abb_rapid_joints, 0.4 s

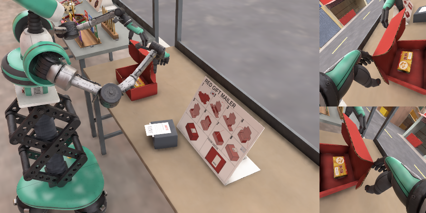R joints 63 37 -39 83 78 -73 -17, 605 -141 193, -2 17 -99, 67 73 11, 62, tips 15 8 124, 21 85 125, 4 86 125, -13 86 122, -27 88 109. L joints 62 36 -38 84 76 -73 -13, 603 132 191, -4 -20 -98, -70 70 -12, 62, tips 15 -8 124, 21 -85 126, 4 -85 125, -12 -86 122, -28 -89 109. Torso joints 242. Base. Camera -48 -1544 1111, 34 72 -61, 90 -43 0
T_ROB_R: MoveAbsJ [63.0,36.6,-38.6,83.1,77.5,-73.0,-17.2], vmax, fine, tool0;
T_ROB_R: g_MoveTo 62.2;
T_ROB_R: Set_thumb [14.5,8.3,124.0];
T_ROB_R: Set_index [20.9,85.4,125.2];
T_ROB_R: Set_middle [3.9,85.5,125.2];
T_ROB_R: Set_ring [-12.8,85.9,121.8];
T_ROB_R: Set_little [-27.3,88.3,109.3];
T_ROB_L: MoveAbsJ [62.0,35.7,-37.7,83.7,76.5,-72.8,-13.5], vmax, fine, tool0;
T_ROB_L: g_MoveTo 62.2;
T_ROB_L: Set_thumb [14.6,-8.2,124.4];
T_ROB_L: Set_index [21.0,-85.4,125.5];
T_ROB_L: Set_middle [4.1,-85.3,125.3];
T_ROB_L: Set_ring [-12.5,-86.1,121.7];
T_ROB_L: Set_little [-27.7,-88.6,109.4];
Set_torso [242.5];
Set_base [0.0,0.0,0.0];

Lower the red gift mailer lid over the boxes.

T_ROB_R: MoveAbsJ [57.2,38.6,-36.1,90.7,74.2,-68.2,2.8], vmax, fine, tool0;
T_ROB_R: g_MoveTo 48.8;
T_ROB_R: Set_thumb [15.4,20.9,123.5];
T_ROB_R: Set_index [20.9,78.4,125.2];
T_ROB_R: Set_middle [3.9,81.7,125.2];
T_ROB_R: Set_ring [-12.7,79.3,121.8];
T_ROB_R: Set_little [-27.1,80.8,109.6];
T_ROB_L: MoveAbsJ [56.5,37.3,-35.7,91.0,72.8,-68.3,5.0], vmax, fine, tool0;
T_ROB_L: g_MoveTo 50.9;
T_ROB_L: Set_thumb [15.7,-19.7,123.9];
T_ROB_L: Set_index [21.0,-80.0,125.0];
T_ROB_L: Set_middle [4.1,-82.0,124.8];
T_ROB_L: Set_ring [-12.5,-79.4,121.7];
T_ROB_L: Set_little [-27.5,-81.4,109.6];
Set_base [-0.1,0.1,0.0];
